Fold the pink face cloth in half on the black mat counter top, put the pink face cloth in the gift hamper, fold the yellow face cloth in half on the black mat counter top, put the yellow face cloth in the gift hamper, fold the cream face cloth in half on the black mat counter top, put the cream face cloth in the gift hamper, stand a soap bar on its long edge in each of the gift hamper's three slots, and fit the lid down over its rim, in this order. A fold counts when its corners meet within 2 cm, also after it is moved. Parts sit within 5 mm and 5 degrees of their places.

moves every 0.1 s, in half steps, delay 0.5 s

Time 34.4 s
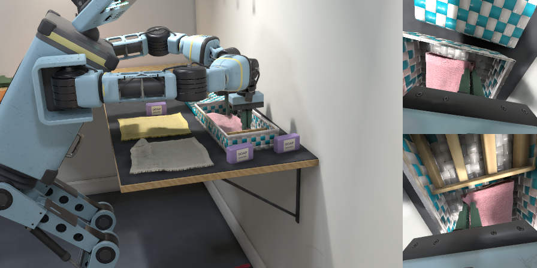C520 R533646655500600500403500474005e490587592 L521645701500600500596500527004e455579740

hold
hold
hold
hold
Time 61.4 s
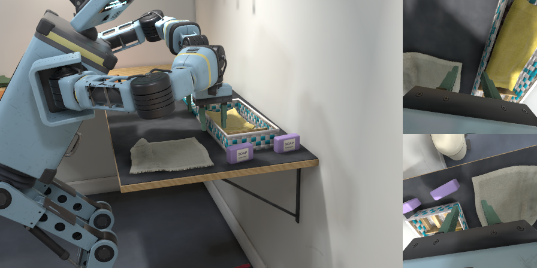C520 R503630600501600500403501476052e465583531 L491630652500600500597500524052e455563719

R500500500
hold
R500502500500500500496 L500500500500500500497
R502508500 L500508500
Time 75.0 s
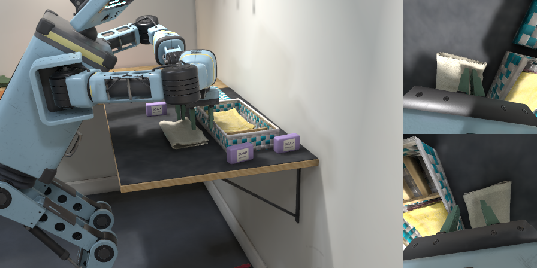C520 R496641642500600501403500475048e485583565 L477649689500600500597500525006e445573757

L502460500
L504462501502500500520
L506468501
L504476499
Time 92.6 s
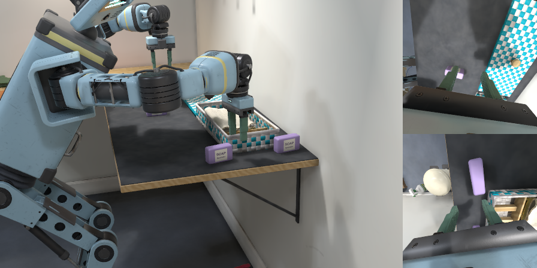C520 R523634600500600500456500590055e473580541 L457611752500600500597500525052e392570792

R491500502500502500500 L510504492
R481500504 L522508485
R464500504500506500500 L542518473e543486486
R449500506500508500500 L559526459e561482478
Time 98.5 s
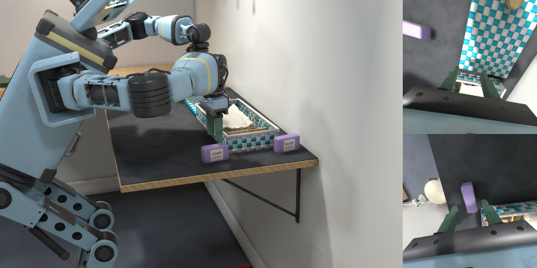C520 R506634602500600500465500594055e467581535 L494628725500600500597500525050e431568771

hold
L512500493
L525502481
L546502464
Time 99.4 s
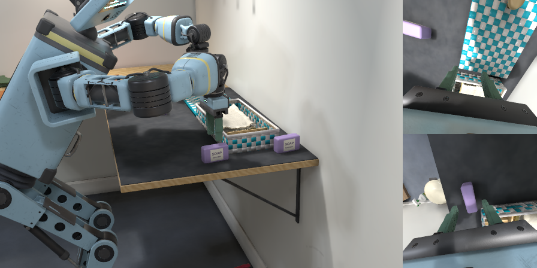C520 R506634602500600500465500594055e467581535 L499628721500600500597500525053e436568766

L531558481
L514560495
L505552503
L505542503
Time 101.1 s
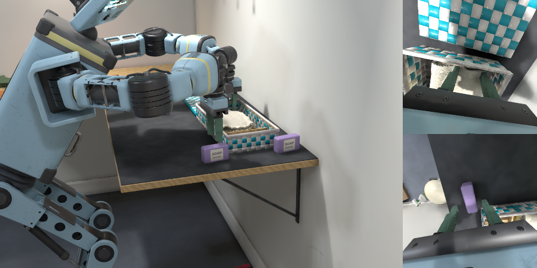C520 R506634602500600500465500594055e467580535 L519647706500600500597500524040e452580744

L490506498501500502490
L494504499502500500493
L496504499500500500494
L496504501500500500495
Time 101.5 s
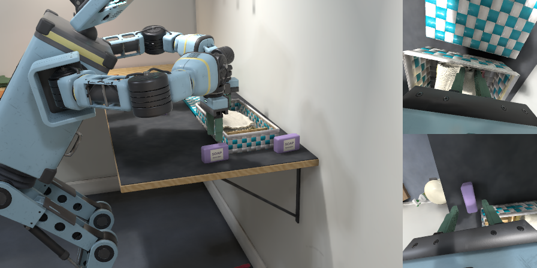C520 R506634602500600500465500594055e467580535 L516647705501600500597499525020e451580746

L498504501500500502495
hold
L498504500
hold
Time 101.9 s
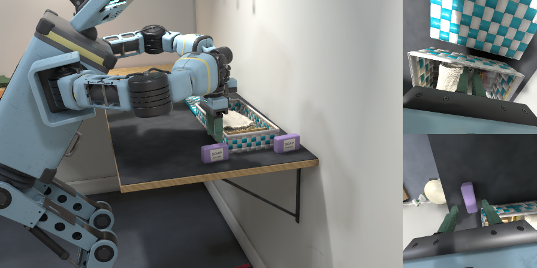C520 R506634602500600500465500594055e467580535 L515647705500600500597500525009e451579747

hold
L500504500
L502504500502500500507
L505504503
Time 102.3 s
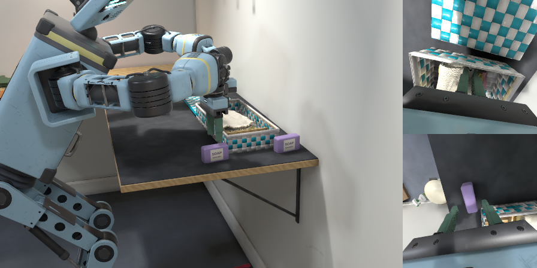C520 R506634602500600500465500594055e467580535 L515647705500600500597500525009e451580747

L509504504500502500510
L514504503500500500507
L514504503500500500509
L514504503
L514504503500500500524
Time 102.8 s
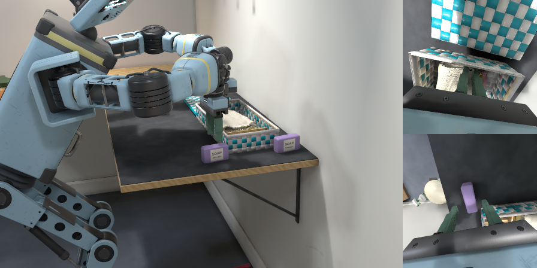C520 R506634602500600500465500594055e467580535 L515647705500600500597500525010e451580746

L512504503
L508504502
L505502503
L501500502
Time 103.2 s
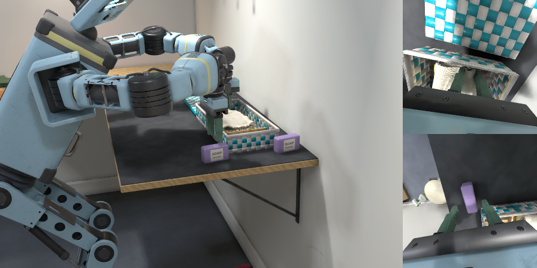C520 R506634602500600500465500594055e467580535 L518647706500600500597501525029e452581744

L500490500
L500476500
L500458502
L497442503
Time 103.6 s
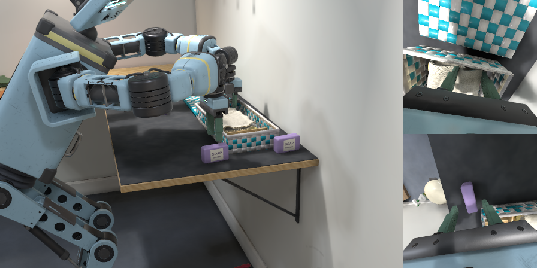C520 R506634602500600500465500594055e467580535 L520647706499600500597501525050e453581743

L490428508
L480428514
L462452528
L443482542500500500500
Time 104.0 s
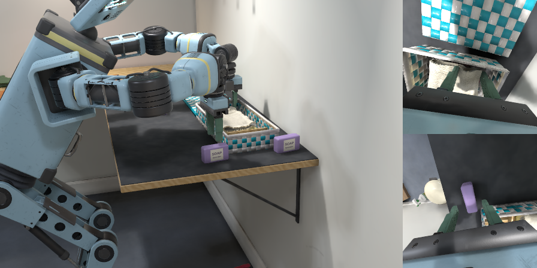C520 R506634602500600500465500594055e467580535 L520642707500600500597500525050e452579743

L433498548e449482576
L431498547500500500503
L434498544
L441498539
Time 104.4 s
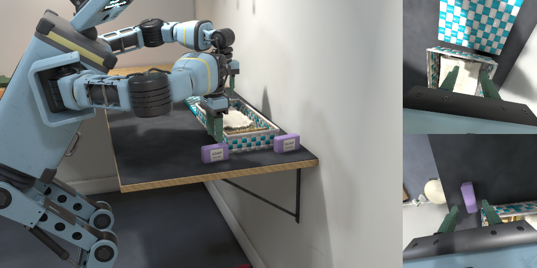C520 R506634602500600501465500594055e467580535 L515629710500600500597500525050e448571749

L455498532
L470498522
L485500511
hold
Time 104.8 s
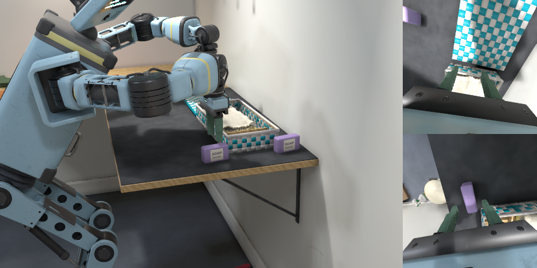C520 R506634602500600501465500594055e467580535 L500628720501600500597499525053e437568765

hold
hold
L510508509
L522516520
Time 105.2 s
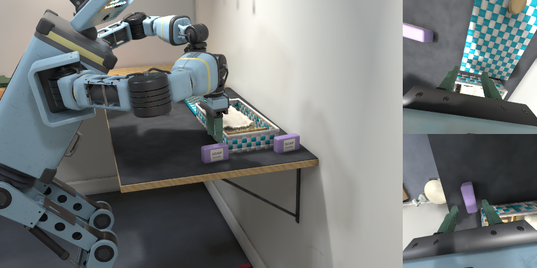C520 R506634602500600500465500594055e467580535 L493628725500600500597500525053e431568771

L533524533
L542530539
L547534542
L547534544
L542530541
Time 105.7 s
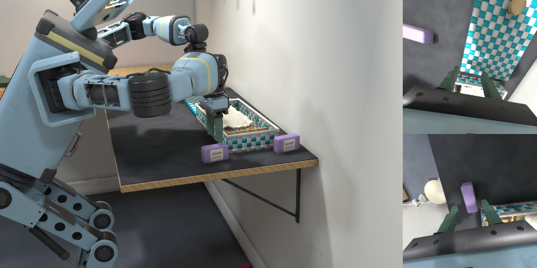C520 R506634602500600500465500594055e467580535 L495629727500600500597500525053e432570771

L533524533
L525516523
L517510514
L509506506
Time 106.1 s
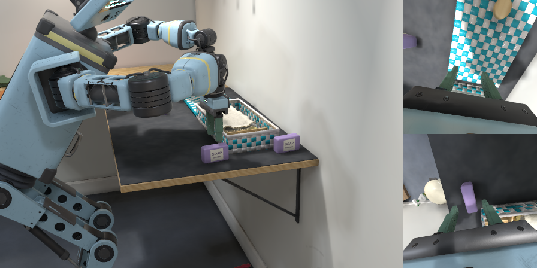C520 R506634602500600500465500594055e467580535 L504635735500600500597500525053e435575769

hold
hold
hold
L502496492492500498500
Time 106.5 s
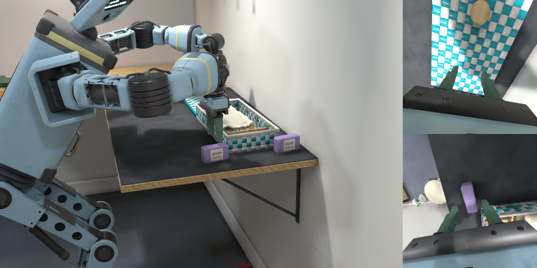C520 R506634602500600500465500594055e467580535 L511640742500600500597500525053e438578766

L504494484485500494500
L505494479477500492500
L507492473471500493500e488506514
L507490471471500493500e487506513
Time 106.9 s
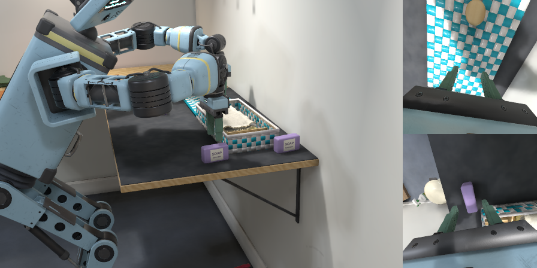C520 R506634602500600500465500594055e467580535 L512641742500600500597500525053e439578766

L507488471473500491500
L505492479479500495500
L503498488484500496500
L502498492
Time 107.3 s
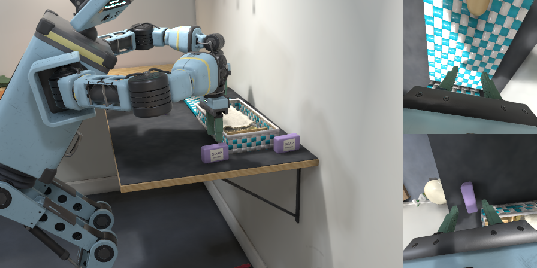C520 R506634602500600500465500594055e467581535 L513639738504599484597500525053e436579769

hold
hold
hold
R500508500498500501496
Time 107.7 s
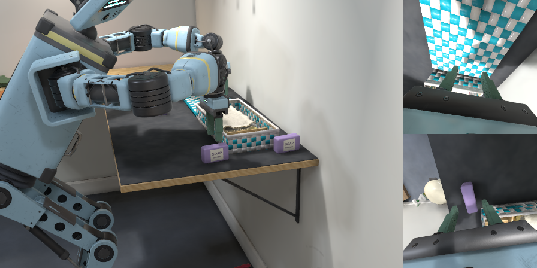C520 R506634602500600500465500594055e467580535 L514637733509594468597499525053e435582771

R498520500498500501492
R498532500
R498538500
R500534500
R500524500
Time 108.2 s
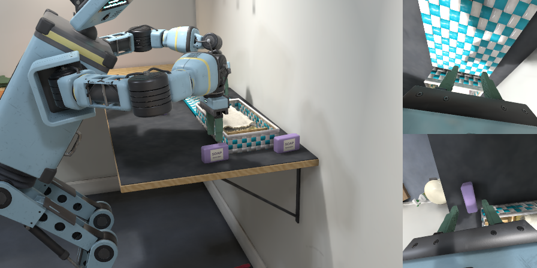C520 R506634602500600500465500594055e468580535 L514637733509594467597499525053e434582771

R500512500
R500504500500500500497
R500500500500500500497
R500500500500500500481
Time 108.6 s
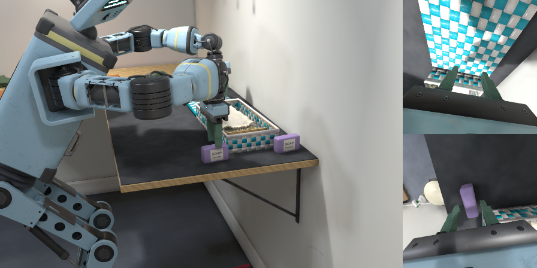C520 R506641602500600499465500594047e468583535 L514637733509594467597499525053e434582771

hold
hold
hold
R500500500500500500494
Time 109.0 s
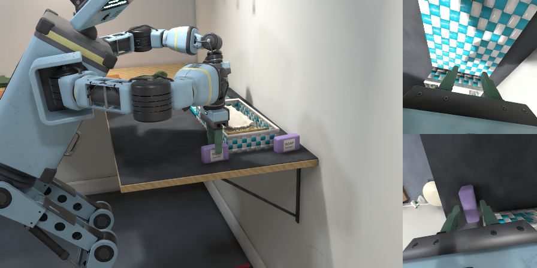C520 R506644602500600499465501594044e468584535 L514637733509594467597499525053e434582771

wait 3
R500486500 L498488501
R500468500 L493474502
R501442502500498500500 L486450505502500500500
R507422506500492500500 L473434508504500501500
R522418520500474500500 L449434516510500502500
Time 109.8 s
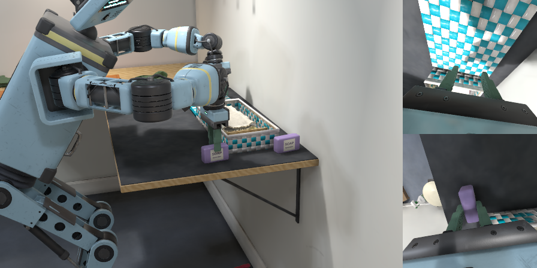C520 R506644602500600499465500594030e468584535 L514637733509594467597499525053e434582771

R541428535500454500500 L424448527513500505500
R557454547500438500500 L408466531515500506500
R563478552500428500500 L401478534515502506500
R567494555500424500500e538484571 L399484533517502506500e427486540
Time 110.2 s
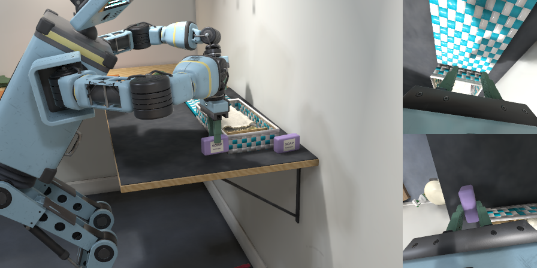C520 R506632603500600499463500593030e468580536 L511627734509595469597499525053e432577773

R569498556500424498500e533484574 L397486533517500506500e428486534
R569500556500424498500e533496578 L397486533517500506500e426494532
R567506555500422498500e530504581 L399482533517500506500e427498528
R565512553500424498500e525506582 L410478532515500506500e435500521
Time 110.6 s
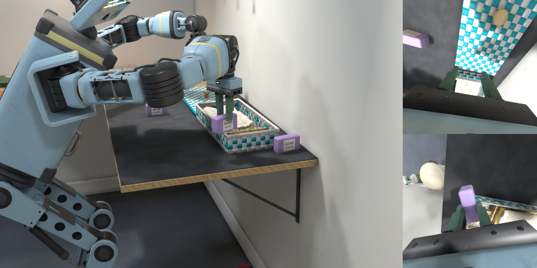C520 R518622612499600500427500568030e476577548 L492619740506598479597499525053e418572782

R560516548500432498500e521508581 L422476526513500507500e445498515
R547514536500448498500 L446478518509500504500
R529512524500466498500 L469486511505500503500
R514508510500484498500 L485494504
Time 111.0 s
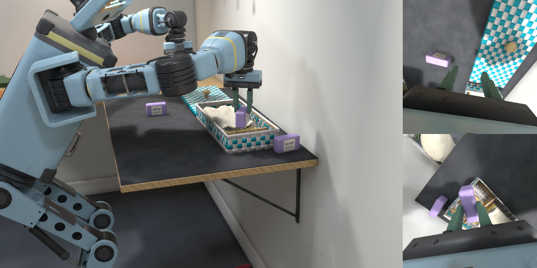C520 R533622624499600500401499516030e484575565 L470615747503600493597499525053e401570790

R505502503
hold
hold
R510502502
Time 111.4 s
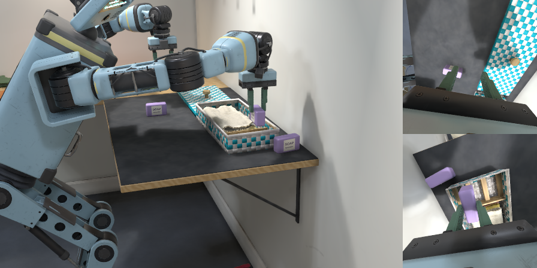C520 R543625632499600500403499477030e487577579 L457611752500600500597500525053e392570792

R520506503
R517524504
R510538502
R504542499
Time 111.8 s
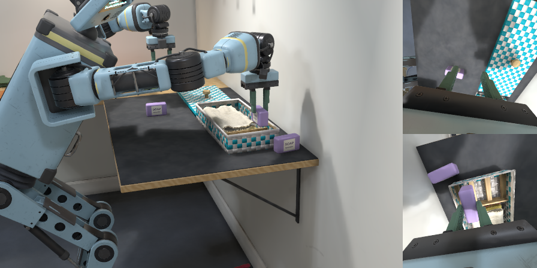C520 R543625633500600500403500475030e487577580 L457611752500600500597500525053e392570792

R500538498
R500532500
R500526500
R500526500
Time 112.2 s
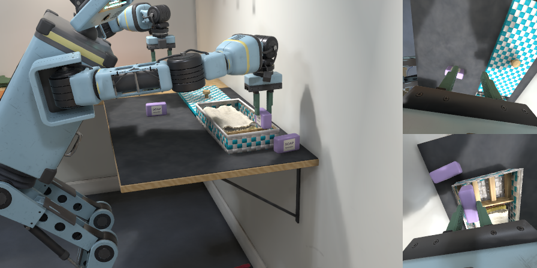C520 R547630633500600500403500475030e488580584 L457611752500600500597500525053e392570792

R500528500
R500526500e500504500
R500520502
R500510500
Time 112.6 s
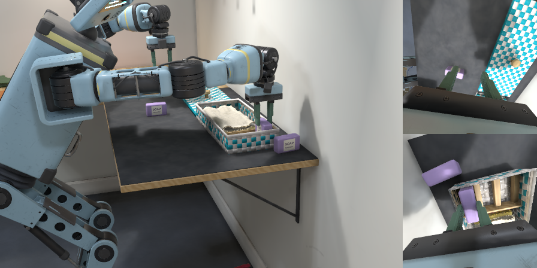C520 R547637633500600500403500475030e488584583 L457611752500600500597500525053e392570792

hold
hold
R498504500500500502510
R496502499500500502506
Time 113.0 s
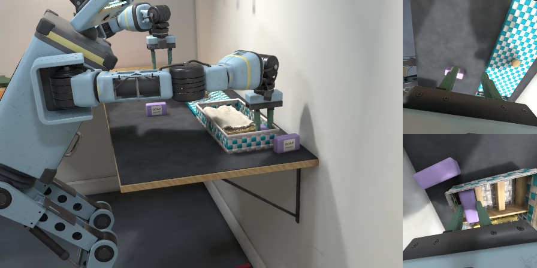C520 R547643633500600500403500475030e488585583 L457611752500600500597500525053e392570792

R498498500
R500488500
R500472500
R498454500
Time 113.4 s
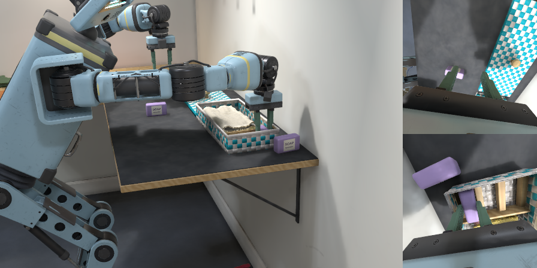C520 R547643633500600500403500475035e488586583 L457611752500600500597500525053e392570792

R498436500
R500430500
R500446500
R500466500
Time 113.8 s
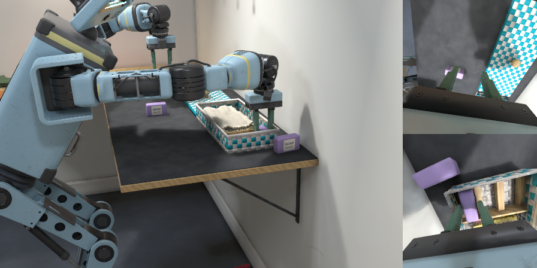C520 R546640633499600500403499475036e488584583 L457611752500600500597500525053e392570792

R500484500
hold
hold
hold
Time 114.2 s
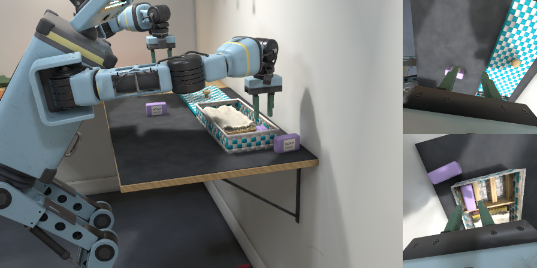C520 R546627633500600500403499475036e488578584 L457611752500600500597500525053e392570792

B500498504
B500492515
B500486527
B501484530
B501489520
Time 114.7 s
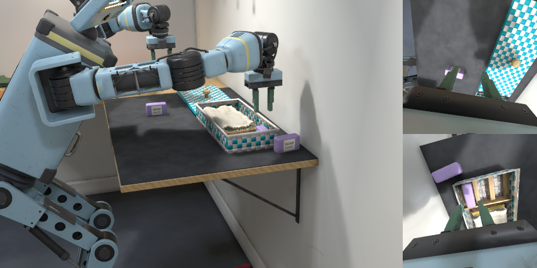C520 R546625633499600500403499475036e488578584 L457611752500600500597500525053e392570792

hold
hold
hold
hold
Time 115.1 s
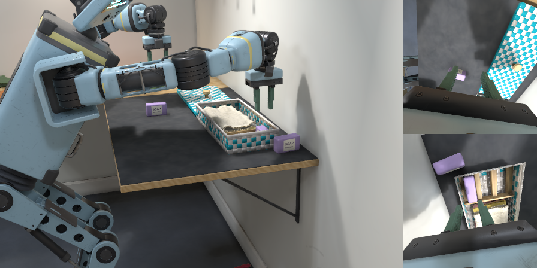C520 R548625640499600500405499469036e493578587 L451611753500600500595500531053e384570788

hold
hold
hold
R498502491500512500500
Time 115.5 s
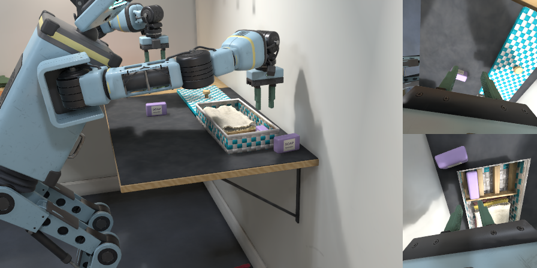C520 R548625641499600500405499467036e494578588 L450611753500600500595500532053e383570788

R498504481500528500505
R501504469500548500500
R505504462500564500507
R510502457500572500500
R517502457500572500504e499496477
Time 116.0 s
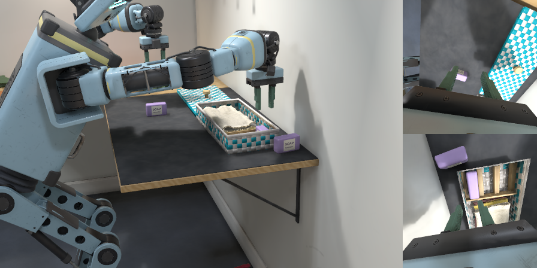C520 R548625641499600500405499468036e494578587 L450611753500600500595500532053e383570788

R523502458500574500500e499494485
R524500459500574500503e500498490
R526504461500574500500e498504491
R528510461500572500503e499506496
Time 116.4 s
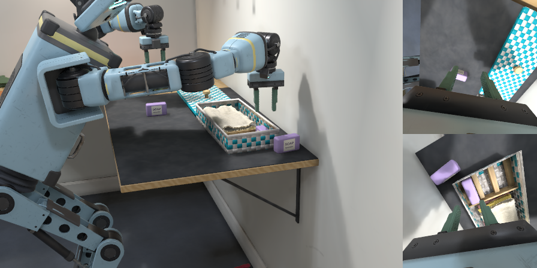C520 R549626634500600500400500508044e494579580 L450611753500600500595500532053e383570788

R535524465500568500500e500510508
R538536472500560500500
R529534482500540500500
R519526490500522500500
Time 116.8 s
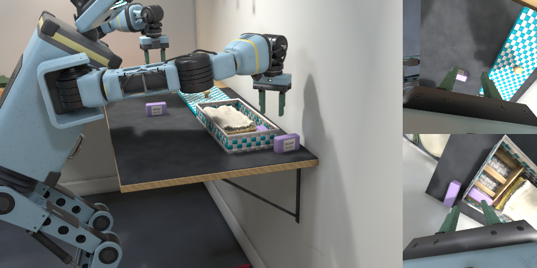C520 R554626625500600500420500560051e493578578 L450611753500600500595500532053e383571788

R509512496
R504504501
hold
R500500500
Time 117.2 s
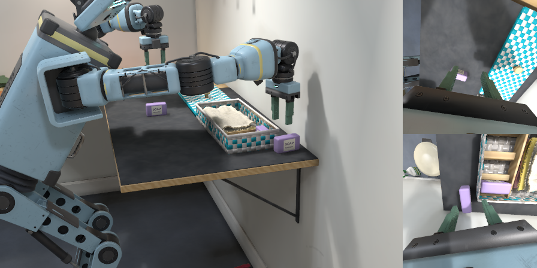C520 R561632618500600500457500590054e494581581 L450611753500600500595500532053e383570788

R500500500
R505504503495500497500
R511508507491500496500
R514518510487498495500
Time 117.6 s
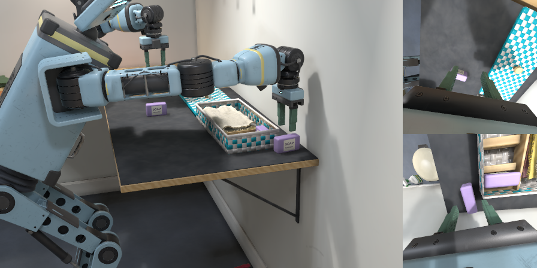C520 R563634617500600500462500593054e494582583 L450611753500600500595500532053e383570788

R515528508487498493496
R511534505
R505536497
R503530497498500500500
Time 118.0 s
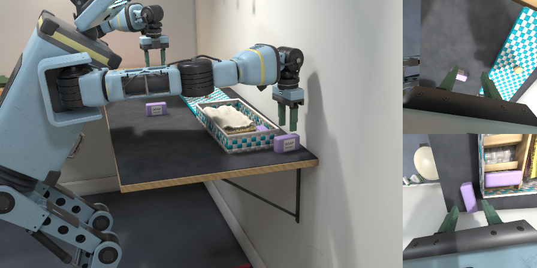C520 R564635618501600497462504592054e494583585 L450611753500600500595500532053e383570788

R500520498
R499512504500500500500
R499504504500500500490
R499498504
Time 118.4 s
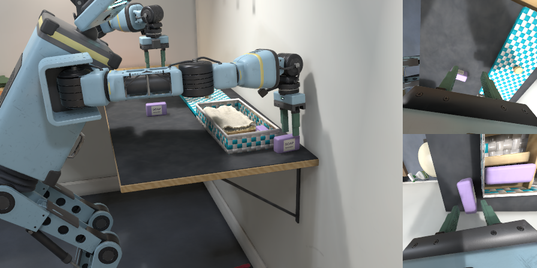C520 R566642619504599491461510592050e494586590 L450611753500600500595500532053e383570788

R500496502500500500494
R500498502
R499498504500500500493
R500498500
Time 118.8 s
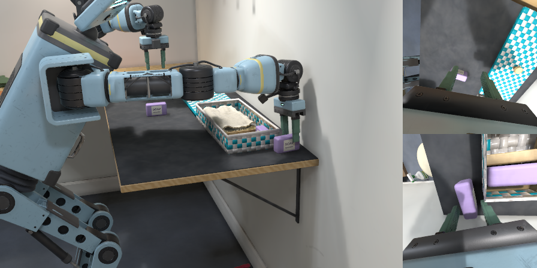C520 R566645619504599490461511592044e494588591 L450611753500600500595500532053e383570788

hold
R501500496500500500493
hold
hold
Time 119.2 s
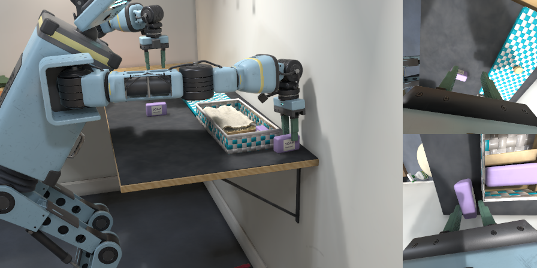C520 R566645619505599490461511592031e494587591 L450611753500600500595500532053e383570788

hold
hold
hold
R500488500
